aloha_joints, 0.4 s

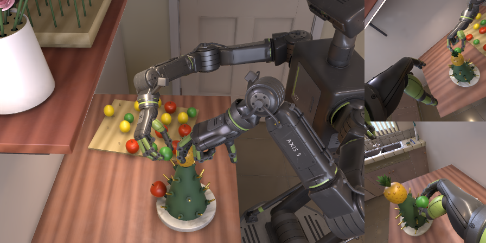R joints 82 12 -67 59 108 -64 15, 557 88 199, -48 51 -71, 77 64 -6, 28, tips 15 22 125, 24 66 125, 6 64 125, -10 43 56, -22 42 51. L joints 102 57 -56 100 86 -99 26, 471 281 362, 0 0 -100, -96 26 0, 96, tips 15 11 123, 24 -105 124, 6 -105 125, -10 -40 66, -21 -39 60. Torso joints 406. Base. Camera 623 878 1015, -11 -74 -66, -99 17 -2
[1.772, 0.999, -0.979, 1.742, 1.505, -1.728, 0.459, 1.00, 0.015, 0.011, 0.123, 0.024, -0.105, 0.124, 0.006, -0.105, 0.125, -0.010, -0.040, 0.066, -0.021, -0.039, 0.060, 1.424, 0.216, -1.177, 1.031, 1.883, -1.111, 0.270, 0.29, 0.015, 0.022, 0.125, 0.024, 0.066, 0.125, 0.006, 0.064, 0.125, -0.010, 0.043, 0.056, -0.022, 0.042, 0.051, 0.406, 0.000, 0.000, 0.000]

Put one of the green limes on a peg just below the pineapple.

[1.773, 0.998, -0.979, 1.741, 1.505, -1.729, 0.459, 1.00, 0.015, 0.012, 0.123, 0.024, -0.106, 0.124, 0.006, -0.105, 0.125, -0.010, -0.040, 0.066, -0.021, -0.039, 0.060, 1.411, 0.224, -1.217, 1.079, 1.886, -1.060, 0.294, 0.13, 0.016, 0.042, 0.120, 0.023, 0.056, 0.123, 0.005, 0.055, 0.122, -0.010, 0.044, 0.056, -0.021, 0.042, 0.051, 0.405, 0.000, 0.000, 0.000]
